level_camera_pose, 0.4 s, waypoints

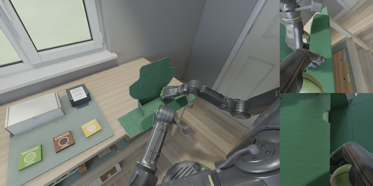R 193 628 633, -5 85 52, -100 -4 -4, 0, tips 15 44 120, 19 56 124, 5 55 123, -12 54 120, -27 59 109. L 136 597 420, -21 97 15, -54 2 -84, 96, tips 15 12 123, 21 -105 125, 4 -107 125, -9 -105 122, -32 -104 102. Base. Camera 1425, 1 68 73, 100 -2 0
R548657408495585552400496496000t500500500i500500500m500500500r500500500l500500500 L534649355479597515446502416096t500500500i500500500m500500500r500500500l500500500 B500500500

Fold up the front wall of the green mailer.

R549662407498587550400501495000t506528483i501479490m500492496r500497499 L526649338480597514446501416096i500499500r495497499l503499500
